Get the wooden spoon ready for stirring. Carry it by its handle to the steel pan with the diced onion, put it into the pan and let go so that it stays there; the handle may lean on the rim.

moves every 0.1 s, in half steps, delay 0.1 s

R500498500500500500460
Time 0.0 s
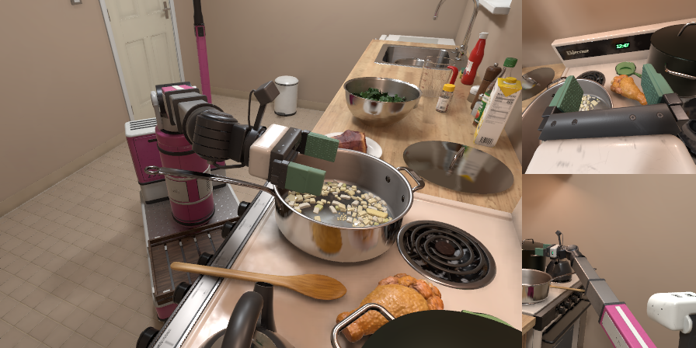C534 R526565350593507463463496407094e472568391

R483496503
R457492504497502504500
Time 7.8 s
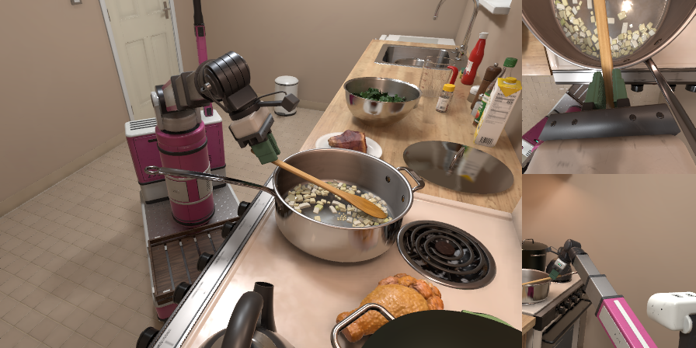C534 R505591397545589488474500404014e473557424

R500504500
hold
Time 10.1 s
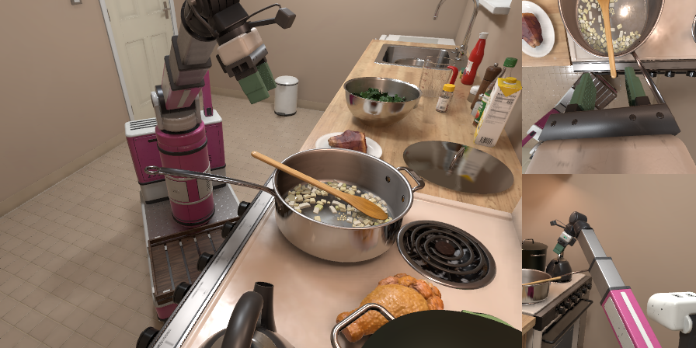C534 R501555398544589488474500404047e471524423

hold
hold
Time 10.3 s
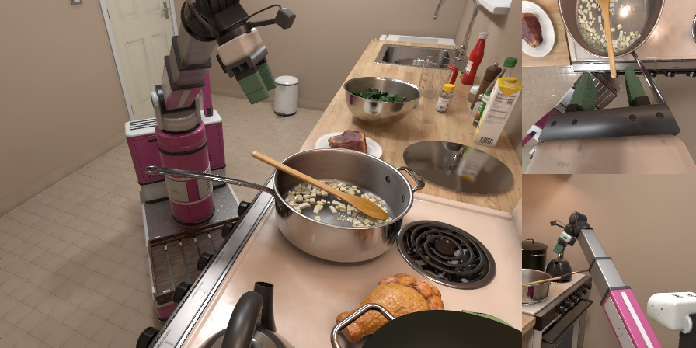C534 R501555398544589488474500404047e471524423

hold
hold
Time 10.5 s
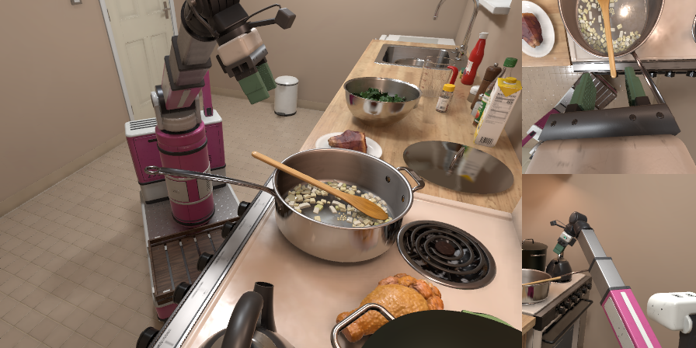C534 R501555398544589488474500404047e471524423

hold
hold
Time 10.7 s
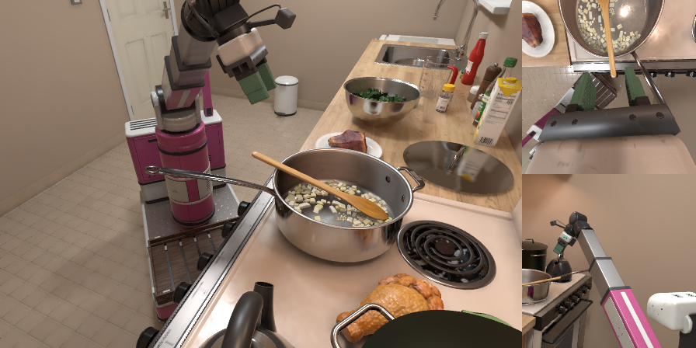C534 R501555398544589488474500404047e471524423

hold
hold
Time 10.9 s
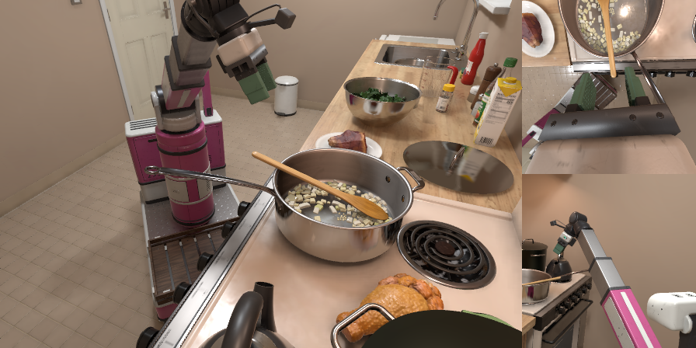C534 R501555398544589488474500404047e471524423

hold
hold
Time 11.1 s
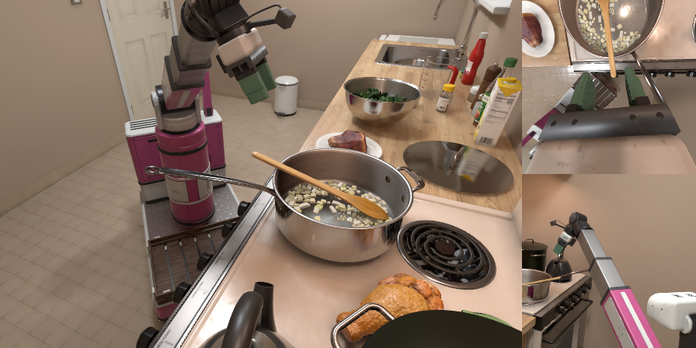C534 R501555398544589488474500404047e471524423

hold
hold
hold
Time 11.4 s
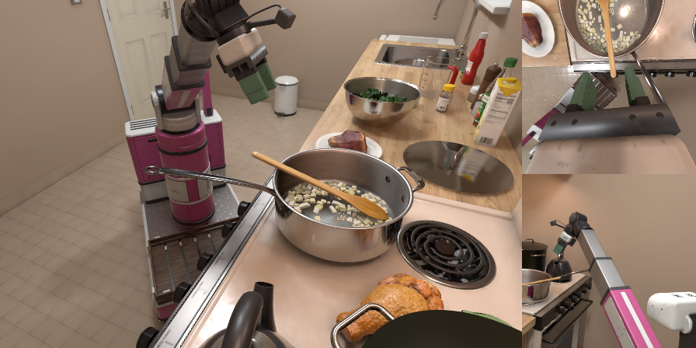C534 R501555398544589488474500404047e471524423

hold
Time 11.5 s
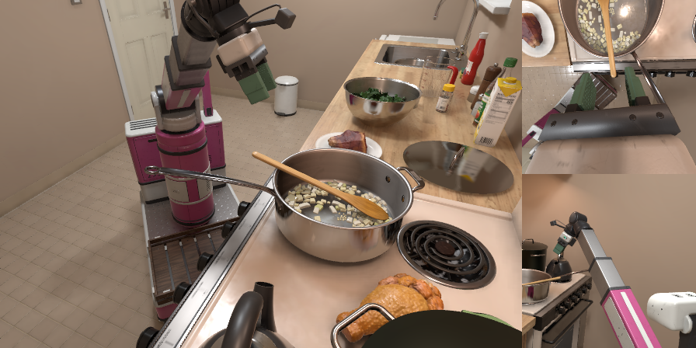C534 R501555398544589488474500404047e471524423

hold
hold
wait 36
done
